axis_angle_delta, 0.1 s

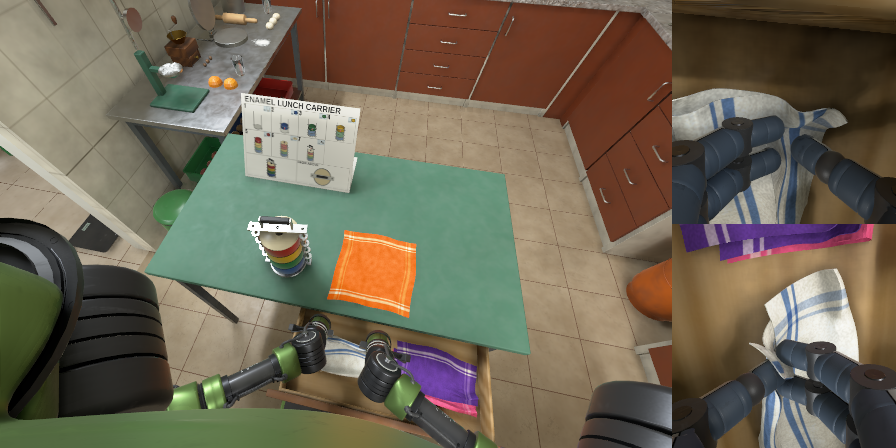R 231 -68 767, 0 0 -100, -100 0 0, 0, tips 0 -6 144, 12 4 146, -12 2 145. L 248 96 720, -1 0 -100, 100 0 -1, 5, tips 0 13 143, 12 -9 145, -12 -9 145. Base. Camera 98 14 1670, 52 11 -85, 21 -98 0

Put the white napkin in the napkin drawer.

right position: 0.0 0.0 0.0; gripper: 0.0; thumb: 0.0 3.3 -2.4; index: 0.0 -2.8 -1.8; middle: 0.0 -2.6 -1.7
left position: 0.0 0.0 -0.1; rotation: 0.53 0.85 -0.01 0.1; gripper: 1.0; thumb: 0.0 0.3 0.1; index: 0.0 -0.2 0.1; middle: 0.0 -0.2 0.1
